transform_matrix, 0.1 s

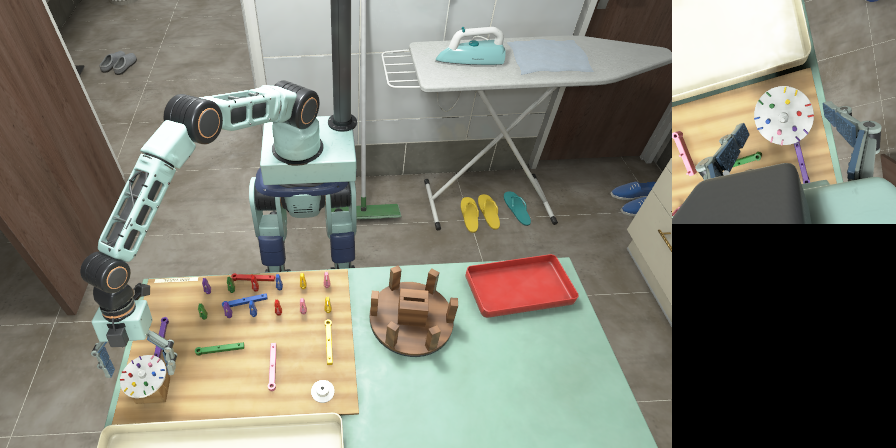R 643 -351 106, 24 -1 -97, 0 -100 1, 124. Base. Camera 1163 82 1131, -67 1 -74, 4 100 -2
matrix: 0.970 0.003 0.242 0.643 0.006 -1.000 -0.008 -0.351 0.242 0.009 -0.970 0.106; gripper: 0.124
base: 0.000 0.000 0.000

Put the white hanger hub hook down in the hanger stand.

matrix: 0.970 0.001 0.243 0.644 0.003 -1.000 -0.009 -0.351 0.243 0.009 -0.970 0.092
